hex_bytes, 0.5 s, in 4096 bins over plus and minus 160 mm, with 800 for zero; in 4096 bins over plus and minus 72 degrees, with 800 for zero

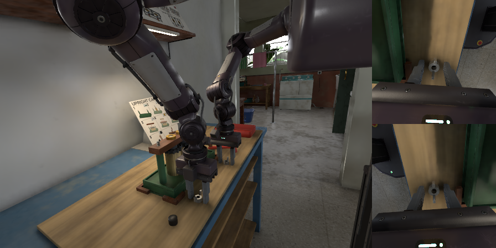R 136 351 676, 0 100 0, -85 1 52, 40. L 8 350 466, 0 100 0, 85 0 -53, 40. Base. Camera 376, -2 26 97, 100 8 0

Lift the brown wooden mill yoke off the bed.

75A80D42E7F77FE8003D482A7F14098008008005DC800800800
